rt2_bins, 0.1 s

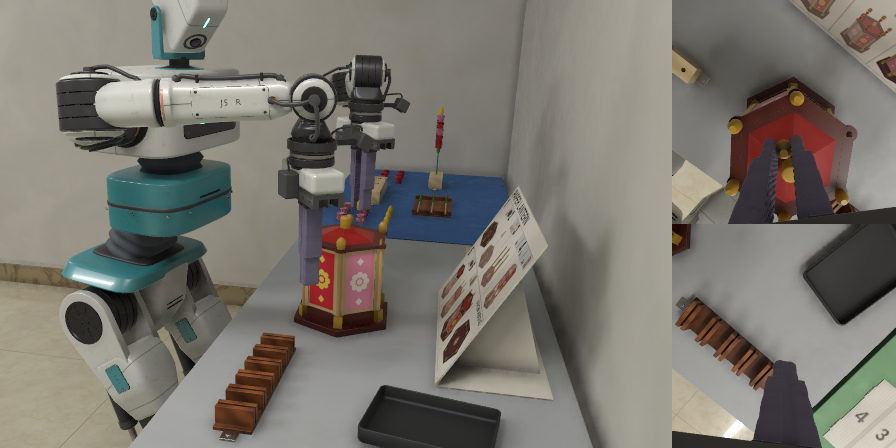R 529 -362 221, 0 0 -100, 70 -71 0, 0. L 479 20 239, -1 1 -100, 85 -53 -1, 15. Base. Camera 869 -1168 559, -33 90 -28, 93 36 3

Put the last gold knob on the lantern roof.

0 128 128 128 128 128 128 255 141 116 123 128 128 128 255 128 128 128
